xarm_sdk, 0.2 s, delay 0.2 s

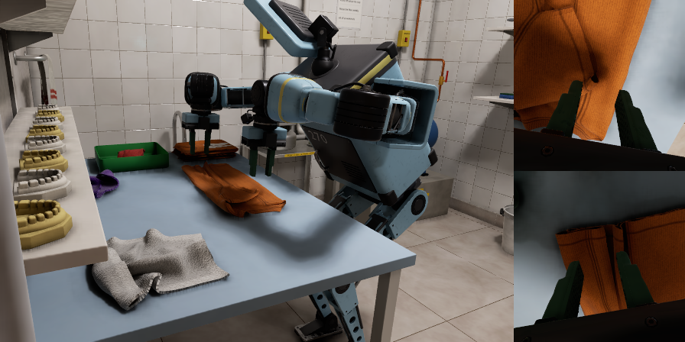R 502 -169 831, 6 1 -100, -100 4 -6, 36. L 428 120 831, 7 0 -100, -100 5 -7, 36. Base. Camera 906 1009 1129, -44 -85 -28, -89 46 3
right.set_servo_cartesian([502.4, -169.0, 830.9, -176.8, 0.4, -92.1])
right.set_gripper_position(279)
left.set_servo_cartesian([428.3, 119.7, 830.9, -175.9, 0.3, -92.8])
left.set_gripper_position(277)
base.move(0.0, 0.0, 0.0)

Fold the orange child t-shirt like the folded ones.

right.set_servo_cartesian([483.5, -108.6, 854.1, -177.7, 5.6, -102.5])
right.set_gripper_position(303)
left.set_servo_cartesian([460.4, 149.1, 851.4, -177.3, 0.5, -109.0])
left.set_gripper_position(300)
base.move(0.0, 0.2, 0.0)
